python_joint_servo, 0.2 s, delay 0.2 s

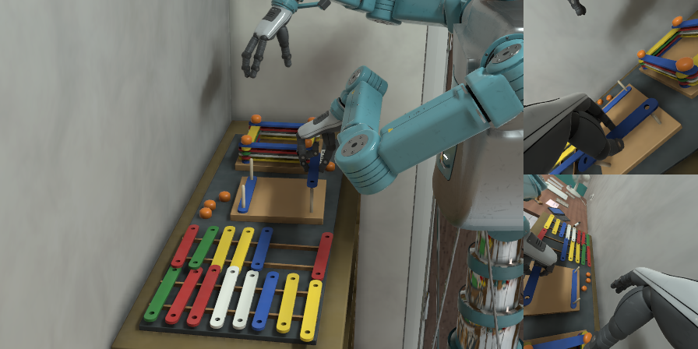R joints 81 50 -59 96 88 -74 -7, 524 -211 282, 1 0 -100, 64 77 0, 96, tips 15 -12 123, 21 106 124, 4 106 125. L joints 59 4 -80 106 18 -105 85, 408 -52 105, 1 0 -100, -100 -3 -1, 8, tips 15 -30 124, 15 -62 125, 6 -45 63. Torso joints 388. Base. Camera 317 1619 834, 11 -91 -41, -99 -12 -1
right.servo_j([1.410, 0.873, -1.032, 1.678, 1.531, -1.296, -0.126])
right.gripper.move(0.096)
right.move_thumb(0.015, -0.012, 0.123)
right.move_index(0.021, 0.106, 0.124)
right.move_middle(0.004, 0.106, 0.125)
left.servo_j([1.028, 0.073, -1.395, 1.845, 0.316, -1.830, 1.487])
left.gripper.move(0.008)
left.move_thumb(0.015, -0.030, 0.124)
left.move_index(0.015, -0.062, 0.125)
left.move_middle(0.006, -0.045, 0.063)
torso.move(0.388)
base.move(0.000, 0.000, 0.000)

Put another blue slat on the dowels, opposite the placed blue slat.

left.servo_j([1.006, 0.080, -1.419, 1.826, 0.280, -1.795, 1.498])
left.gripper.move(0.000)
left.move_thumb(0.016, -0.044, 0.120)
left.move_index(0.017, -0.049, 0.121)
left.move_middle(0.006, -0.044, 0.063)
